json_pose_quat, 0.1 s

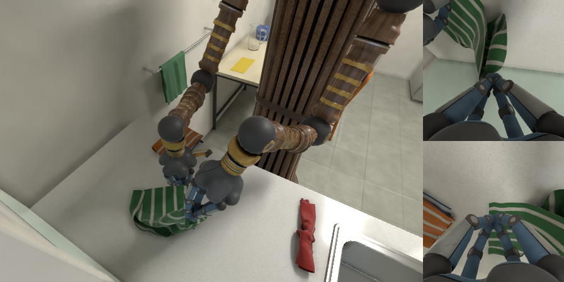R 657 -112 974, 1 0 -100, 100 5 1, 1, tips 0 -10 180, 12 0 180, 0 10 180, -12 0 180. L 769 66 1133, 51 -24 -83, -60 59 -54, 3, tips 0 8 183, 9 -1 183, -1 -14 183, -8 -2 183. Camera 936 250 1701, -53 -40 -75, -61 79 0
{"right": {"position": [0.657, -0.112, 0.974], "rotation": [0.002, 0.688, 0.726, 0.002], "gripper": 0.001, "thumb": [0.000, -0.010, 0.180], "index": [0.012, 0.000, 0.180], "middle": [0.000, 0.010, 0.180], "ring": [-0.012, 0.000, 0.180]}, "left": {"position": [0.769, 0.066, 1.133], "rotation": [0.191, -0.391, 0.872, -0.224], "gripper": 0.003, "thumb": [0.000, 0.008, 0.183], "index": [0.009, -0.001, 0.183], "middle": [-0.001, -0.014, 0.183], "ring": [-0.008, -0.002, 0.183]}}

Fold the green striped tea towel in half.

{"right": {"position": [0.657, -0.111, 0.972], "gripper": 0.000, "thumb": [0.000, -0.009, 0.178], "index": [0.008, 0.000, 0.177], "middle": [0.000, 0.008, 0.177], "ring": [-0.008, -0.001, 0.177]}, "left": {"gripper": 0.000, "thumb": [0.000, -0.015, 0.170], "index": [-0.023, 0.000, 0.165], "middle": [0.000, 0.018, 0.163], "ring": [0.023, 0.000, 0.165]}}
